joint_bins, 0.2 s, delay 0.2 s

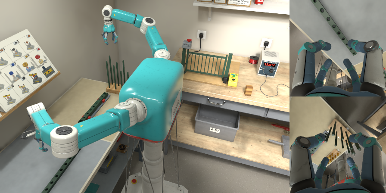R joints 99 77 -77 72 -75 106 21, 491 -452 402, 1 0 -100, -100 6 -1, 68, tips 0 -42 123, 40 0 123, 0 40 123, -40 0 123. L joints 79 92 -80 111 -78 81 43, 400 424 230, -1 0 -100, 99 16 -1, 50, tips 0 36 122, 27 0 120, 0 -27 120, -27 0 120. Torso joints 518. Base. Camera -338 1038 1132, 29 -75 -59, -94 -35 -1

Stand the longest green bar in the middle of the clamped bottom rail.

128 129 128 128 128 128 125 143 128 128 128 128 128 128 128 128 128 128 128 128 115 129 122 115 125 114 156 138 128 128 128 128 128 128 128 128 128 128 128 128 128 128 128 128
